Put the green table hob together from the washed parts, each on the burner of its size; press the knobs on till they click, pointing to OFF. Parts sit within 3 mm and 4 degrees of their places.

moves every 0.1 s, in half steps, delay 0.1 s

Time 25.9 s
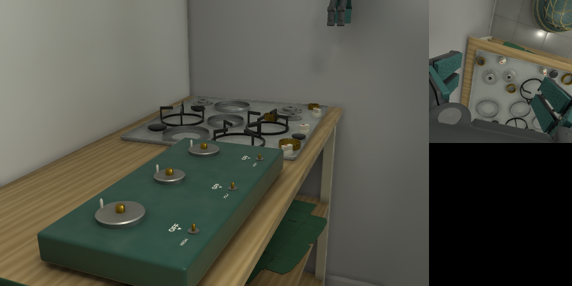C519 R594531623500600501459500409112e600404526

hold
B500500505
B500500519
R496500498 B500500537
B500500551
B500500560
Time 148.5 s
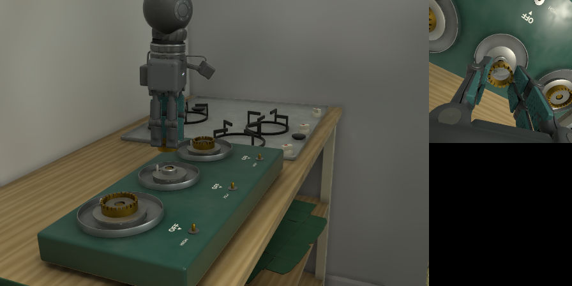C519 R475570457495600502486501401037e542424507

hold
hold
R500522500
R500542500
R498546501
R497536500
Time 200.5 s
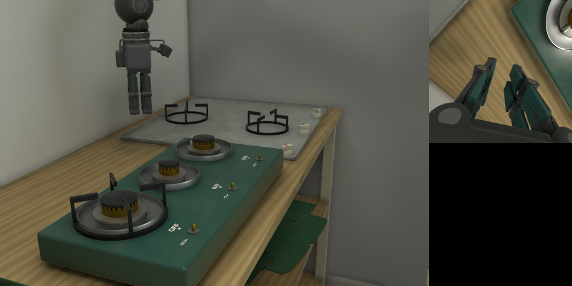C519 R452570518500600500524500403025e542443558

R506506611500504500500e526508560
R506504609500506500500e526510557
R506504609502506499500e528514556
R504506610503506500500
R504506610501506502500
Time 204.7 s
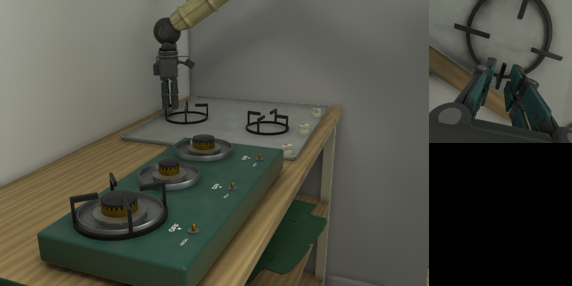C519 R457593618500600500504500400025e558473599

hold
hold
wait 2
R500486497
R500472497
R502454496e512478506
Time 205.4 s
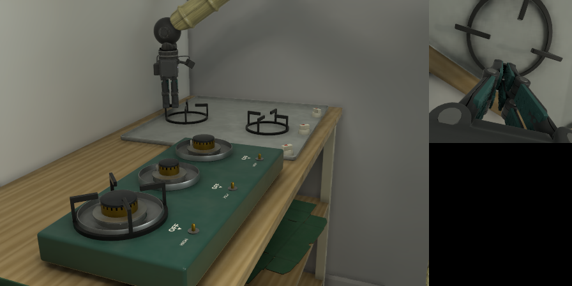C519 R457592618500600500504500400006e559472599

R502438489
R504426468500498500500
R508422443500496497500
R514432419500494497500
R515448401500492500500e511442485
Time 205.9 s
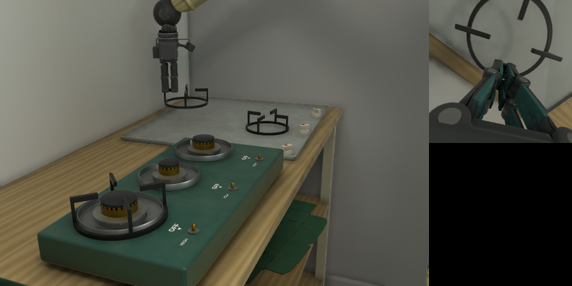C519 R458577612500600500505500400006e563461600

R518464394500492500500e507450483
R518474391500492497500e500456476
R519482388499492498500
R518484387499490498500
R519484388499490498500
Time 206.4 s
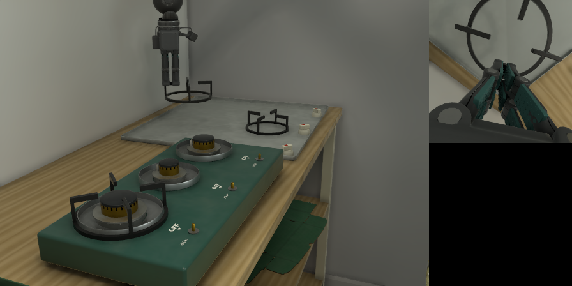C519 R462568587500600501512501401006e564446594

R518484387499492498500e488466462
R520486387499492498500e486472463
R519486388499492498500e484470457
R519484388499492498500e482472454
R519484388500492497500e482472451
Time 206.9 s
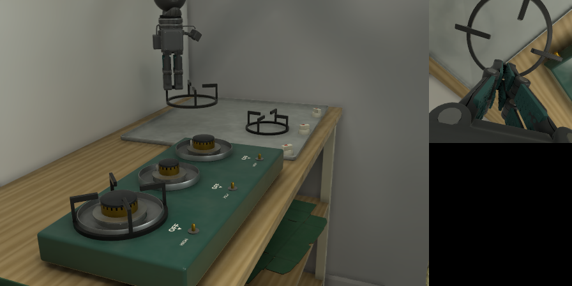C519 R468564554500600500520500402006e561436583

R519484388500492500500e481474450
R519486388500492500500e482476447
R520484390499492498500
R520486390499490498500
R519486388499490498500e480480441
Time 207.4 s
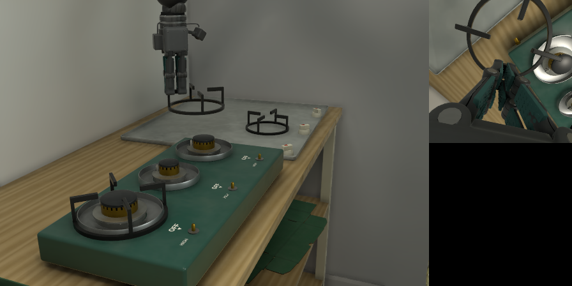C519 R473561524500600501528501404006e556429568

R520488390500492500500e480486441
R519496398500492500500e479492443
R516508412499492498500e476500446
R510522434499492498500e475508459
R506532457500494500500e476516470
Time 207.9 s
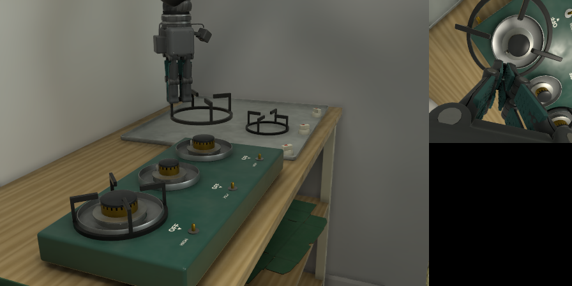C519 R477560498500600501535501406006e550425552

R505528479500496500500
R503518493
R502506499499498498500
R502502499
R500498500502500499500
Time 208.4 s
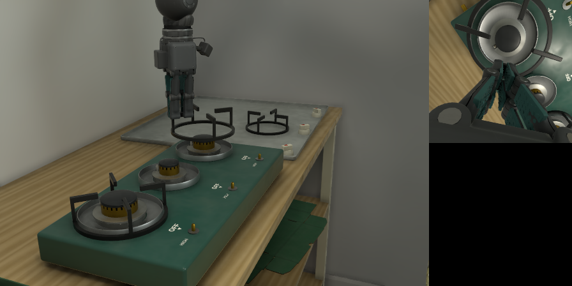C519 R478566490500600500539500408006e546428548

R500498500
R500502500
R501522502
R501540502
R503544500
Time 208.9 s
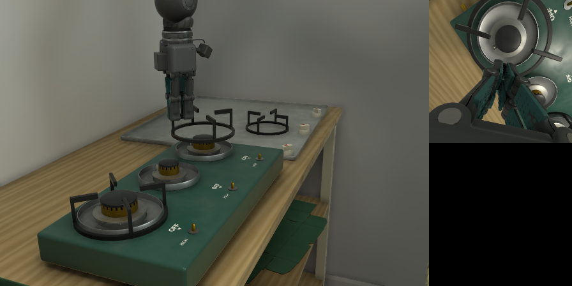C519 R478568490500600501539501408006e545429547

R502534499
R502524499
R500518500e491518504
R500514500e495514506
R500508500499500498500e497508502
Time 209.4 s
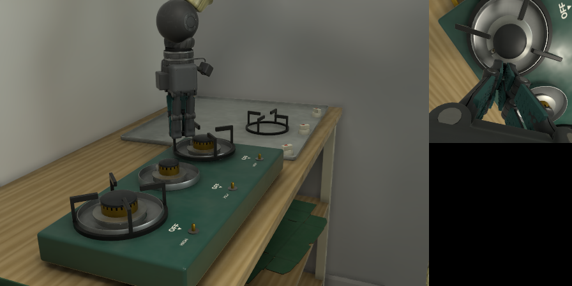C519 R478578490500600501539501408006e541434545

R502502499
hold
hold
hold
R500502500500500500511
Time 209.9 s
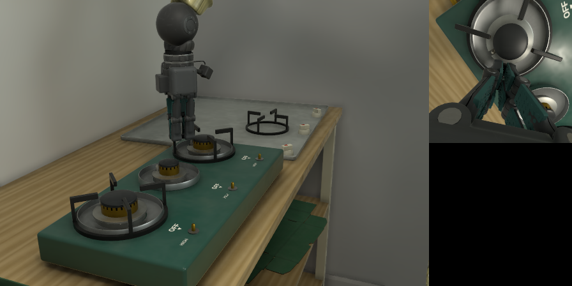C519 R478579490501600501539500408006e541435545

hold
hold
hold
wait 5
R501502502
hold
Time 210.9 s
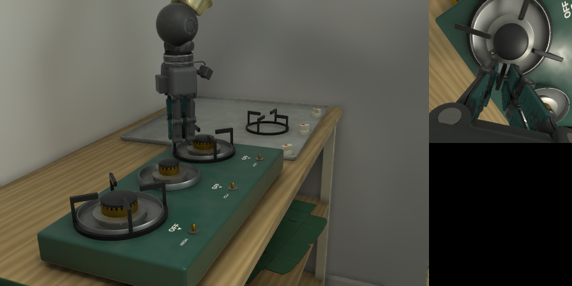C519 R478579490501600501539500408017e541435545

R502500499
hold
R500496500
R500488500
R500476500
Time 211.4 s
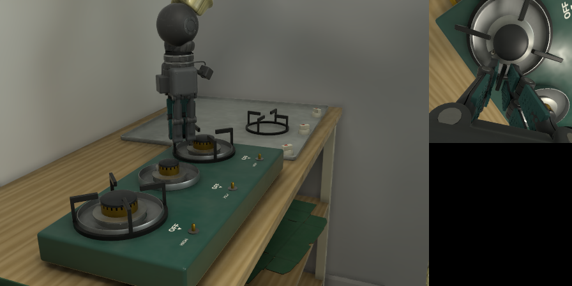C519 R478579491501600501539500408017e541435545

R505460507
R508448519500500500508
R521452547500504500500e538466544
R533466574500510500500e546468561
R542482593500516500500e548472564
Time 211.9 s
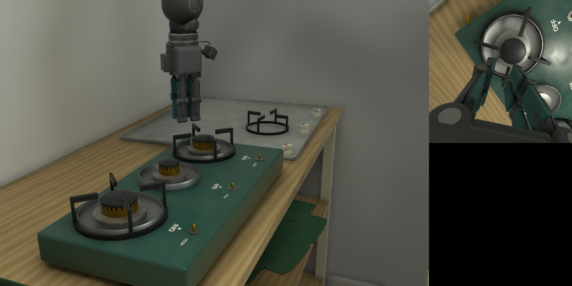C519 R482568498500600501537500407025e548428551

R543494599500522500500e546474558
R545504598502524499500e545480554
R546508600502526499500
R547510604502526499500
R545508605500526500500e545488554
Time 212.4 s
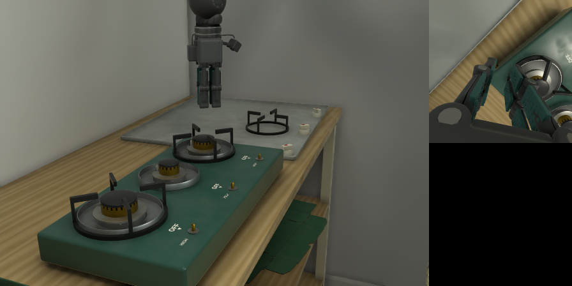C519 R494568525500600500516500401025e561422567

R546510602500526500500e547492555
R545510601502526499500e545492549
R545510601502526499500e545494546
R546510600502526499500e547496545
R546510600502524499500
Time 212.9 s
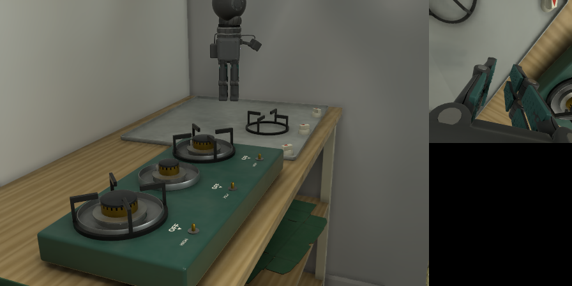C519 R507570553500600500491500400025e574419581

R546510602502524499500
R546510602502526499500e550502543
R543510599502526499500e548504544
R540514591502526499500e540506535
R536518582502524499500e529508526
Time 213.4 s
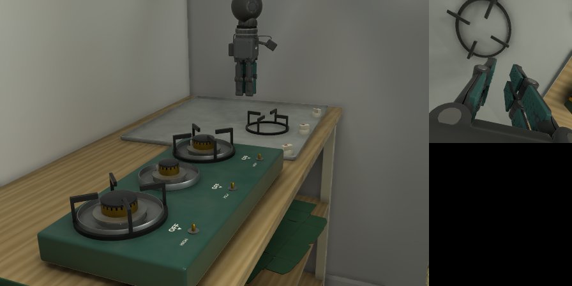C519 R520573580501600500468500405025e589420594

R527524562503522500500e514510517
R518526543503520500500e499510508
R512524524502516499500e488508501
R504518509500510500500
hold
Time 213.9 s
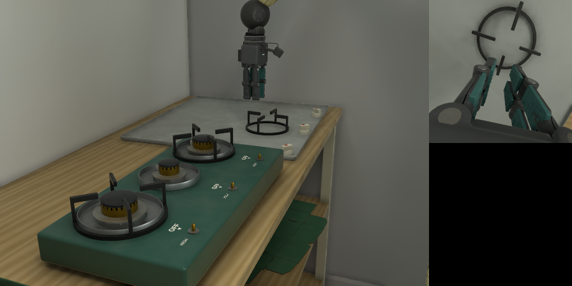C519 R525580593501600500451500413025e592423600

hold
R500498497
hold
hold
hold
R499522498
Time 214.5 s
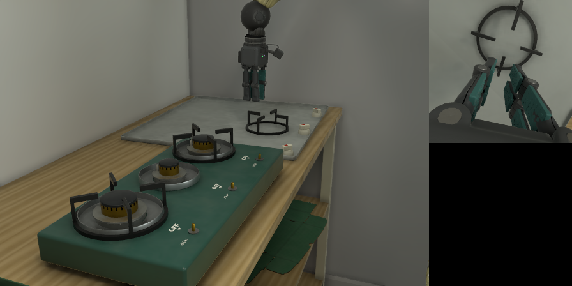C519 R525581593500600500450500413025e591423599

R499542498
R499544498
R499534498
R502524499
R502518499
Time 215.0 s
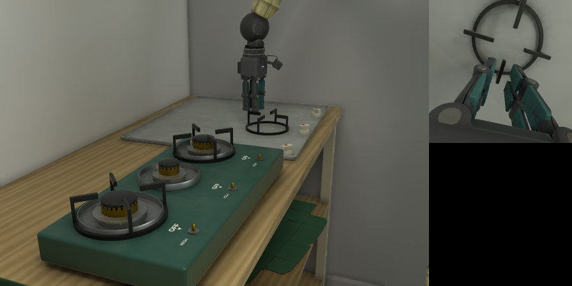C519 R525589593501600500450500413025e585428599

R499514498
R499510498e494508502
Re498504501
hold
R502498499
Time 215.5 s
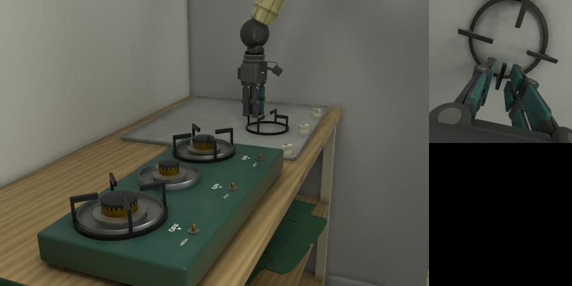C519 R525593593500600500450500413025e583430599

R500498497502500499475
hold
R500500500500500500500
hold
hold
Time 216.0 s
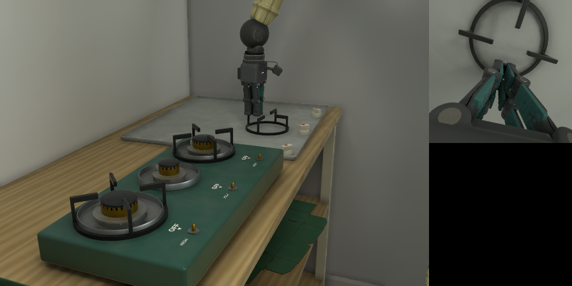C519 R525593593501600501450501413006e582430598

hold
hold
R500488497
R500474497
R499454498e532478507
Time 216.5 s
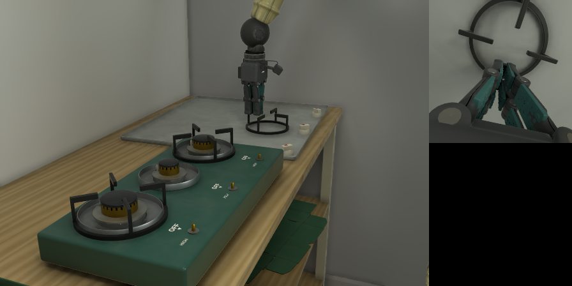C519 R525591593500600501450501413006e583429598

R499438496e542470507
R495422486500496500500e546460499
R489412474500492500500e545454490
R481412452499490498500e533456481
R472420434499486498500e516462474
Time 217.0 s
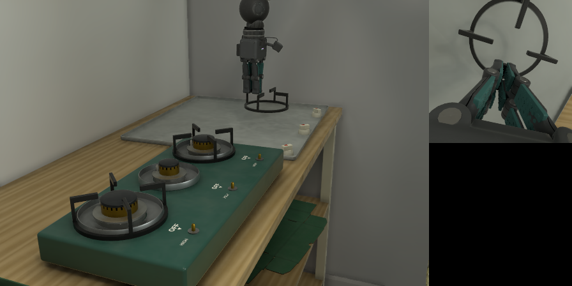C519 R524573589500600501454501411006e593420598

R465438417502484499500e493470466
R460456406500484500500e475480461
R459476401499484498500e460488457
R458486400499482498500e452496456
R457490398498482501500e449500455
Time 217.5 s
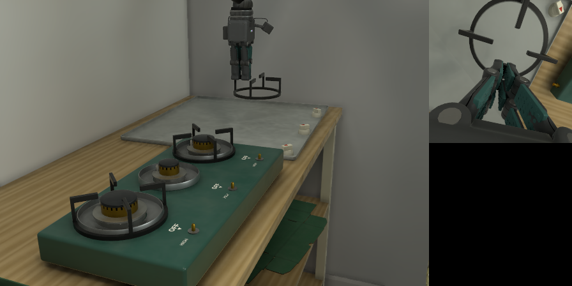C519 R513560566501600501467502406006e590412587

R456492396498484501500e449502453
R457492398497484500500e448504451
R459492397497484500500e451506452
R457492398500482500500e450508450
R457494398500482500500e450510447
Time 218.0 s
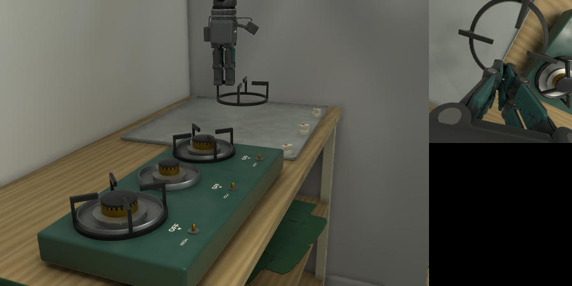C519 R502559541501600501481501402006e575411573

R458494400498484501500e454512449
R457492398498484501500e454512449
R458492400497484500500e456514448
R458492400499484498500e456518445
R457492398500484500500e456520445
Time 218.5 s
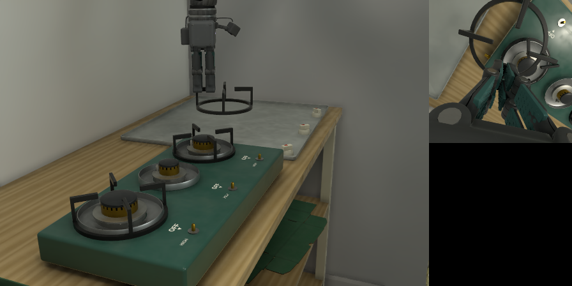C519 R490557514501600501497501400006e562414558

R459492397498484501500e458520444
R460492399498482501500e459522443
R459494401500482500500e461524442
R455492399500484500500e460528440
R457494398498484501500
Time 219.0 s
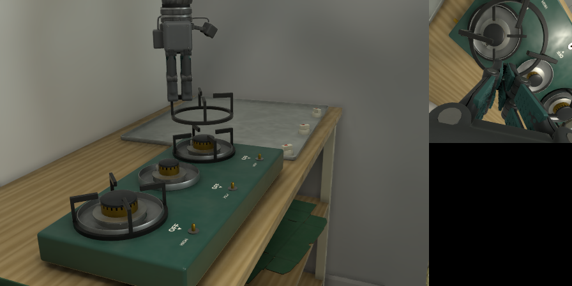C519 R477556483501600501515501401006e550420541

R458496400498484501500
R460500403500484500500
R465516412500484500500e462546443
R469532426498484501500
R479544453498484501500
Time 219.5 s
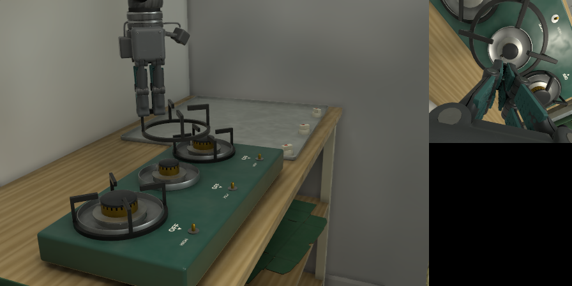C519 R466558457501600501530501405006e540429524

R490542475500486500500
R497532490500490500500
R499520498500494500500
R500510503
hold
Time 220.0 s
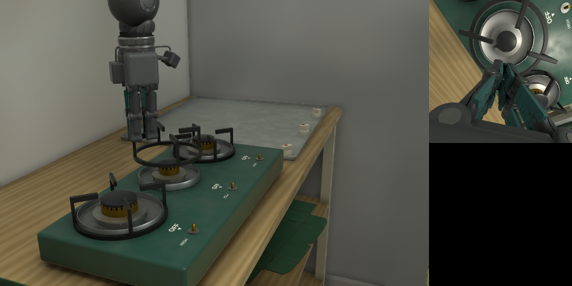C519 R464567452500600501539501408006e534438518

hold
hold
hold
R502520499
R502542499
R502546499e485530496
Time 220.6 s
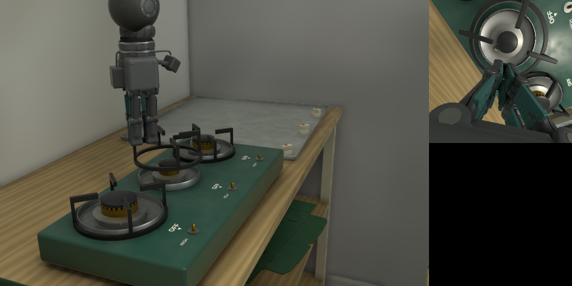C519 R464570452501600501539501408006e534439518

R500536500
R500526500
R502518499
R502514499
R501508502
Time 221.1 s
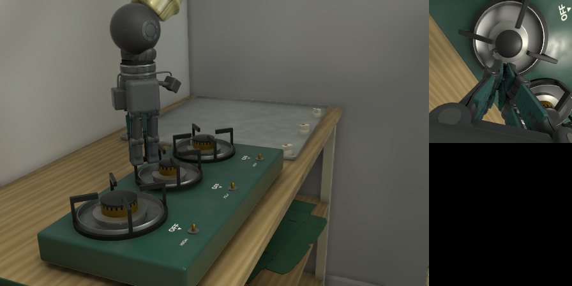C519 R464579452500600501539501408006e531445517

R501502502
hold
hold
R500502500500498500511
hold
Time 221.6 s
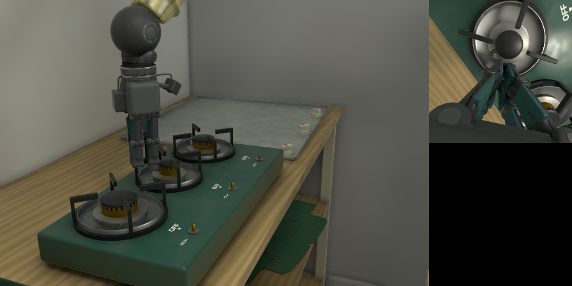C519 R464579452500600501539501408006e531445517

hold
R502500499
hold
hold
hold
R500494500
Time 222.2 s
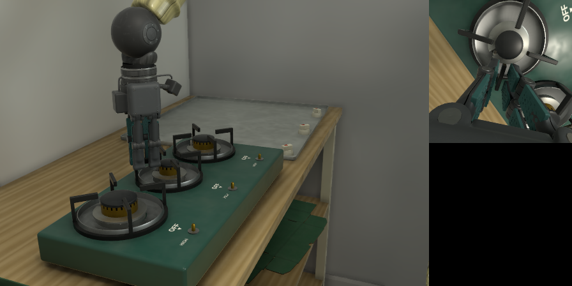C519 R464580452500600501540501408017e531446517

R500486500
R500478500
R500472500500502500500
R504462502500508500500
R509456509499516498518
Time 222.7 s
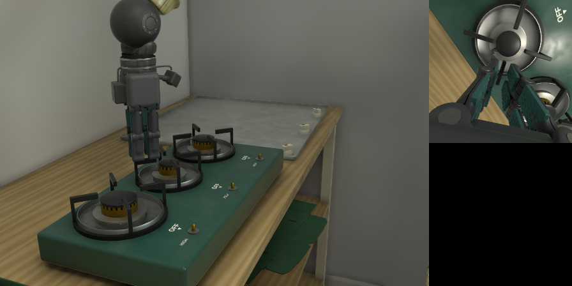C519 R464574452500600501539501408017e532443517

R517456517499524498500e520462515
R525462524500532500500e525456514
R531470530500536500500e526454513
R535478532500536500500
R537486535500536500500
